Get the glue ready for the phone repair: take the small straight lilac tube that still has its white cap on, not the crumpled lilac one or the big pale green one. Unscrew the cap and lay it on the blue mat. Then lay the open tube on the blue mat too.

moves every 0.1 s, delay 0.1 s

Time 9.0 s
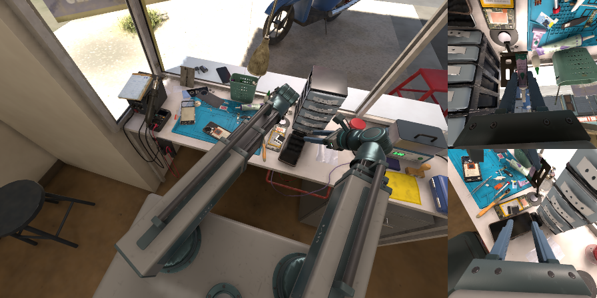C558 R585656366466572561584494555040e593611307 L565658414519573565404500528020e536611354

R499498499488526522500 L496487498507502499500
R499499499494514511500 L490483493510505500500
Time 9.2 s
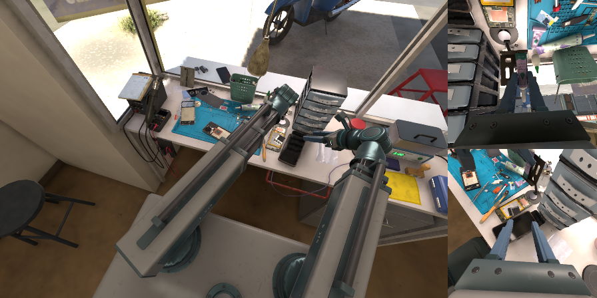C558 R585657366465572560592514536040e593611307 L564656414521571567404500529020e534611351

R500499499 L479484487510508502500
L465489482509510506500
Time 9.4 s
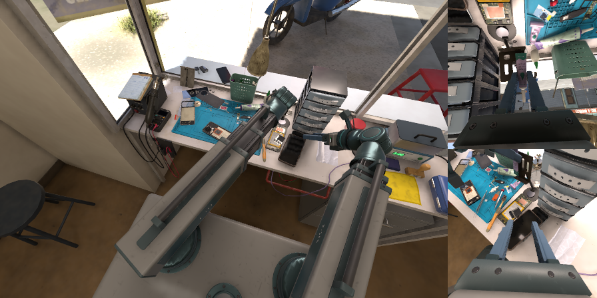C558 R585657366466572560594520529040e593611307 L562653412524565572406497534020e528611346

R493498502500500501500 L457493483507511509500
R483496508501500502500 L455497488505512511500
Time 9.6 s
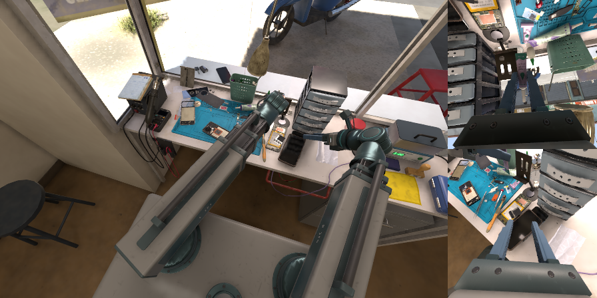C558 R585657366466572560594520529040e593611307 L556651409526563573408492539020e524611343

R471495515501499503497 L457499495505512512500
R460494519501499505500 L459499499505513512500
